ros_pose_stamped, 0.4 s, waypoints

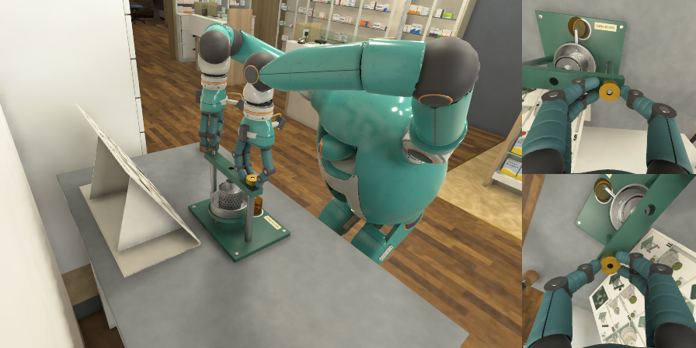R 508 -76 219, 0 0 -100, 64 77 1, 20, tips 0 -19 145, 12 17 146, -12 19 147. L 478 98 208, 0 0 -100, -23 97 0, 28, tips 0 23 146, 12 -22 147, -12 -22 147. Base. Camera 772 640 590, -43 -74 -52, -89 46 8
right_pose: {position: {x: 0.5080, y: -0.0758, z: 0.2193}, orientation: {x: 0.340, y: 0.940, z: 0.003, w: 0.001}}
right_gripper: {position: 0.0197}
right_thumb: {thumb_x: 0.0000, thumb_y: -0.0189, thumb_z: 0.1450}
right_index: {index_x: 0.0115, index_y: 0.0171, index_z: 0.1460}
right_middle: {middle_x: -0.0115, middle_y: 0.0186, middle_z: 0.1467}
left_pose: {position: {x: 0.4783, y: 0.0977, z: 0.2081}, orientation: {x: -0.115, y: 0.993, z: -0.002, w: 0.002}}
left_gripper: {position: 0.0280}
left_thumb: {thumb_x: 0.0000, thumb_y: 0.0231, thumb_z: 0.1457}
left_index: {index_x: 0.0115, index_y: -0.0218, index_z: 0.1467}
left_middle: {middle_x: -0.0115, middle_y: -0.0221, middle_z: 0.1467}
base: {forward: 0.0000, left: 0.0000, turn_left: 0.000}

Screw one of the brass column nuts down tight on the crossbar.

right_pose: {position: {x: 0.5079, y: -0.0757, z: 0.2186}, orientation: {x: 0.341, y: 0.940, z: 0.003, w: 0.000}}
right_gripper: {position: 0.0046}
right_thumb: {thumb_x: 0.0000, thumb_y: -0.0009, thumb_z: 0.1380}
right_index: {index_x: 0.0115, index_y: 0.0041, index_z: 0.1420}
right_middle: {middle_x: -0.0115, middle_y: 0.0026, middle_z: 0.1407}
left_pose: {position: {x: 0.4781, y: 0.0976, z: 0.2081}, orientation: {x: -0.114, y: 0.993, z: -0.002, w: 0.002}}
left_gripper: {position: 0.0199}
left_thumb: {thumb_x: 0.0000, thumb_y: 0.0221, thumb_z: 0.1457}
left_index: {index_x: 0.0115, index_y: -0.0140, index_z: 0.1467}
left_middle: {middle_x: -0.0115, middle_y: -0.0145, middle_z: 0.1468}
base: {forward: 0.0000, left: -0.0001, turn_left: 0.000}
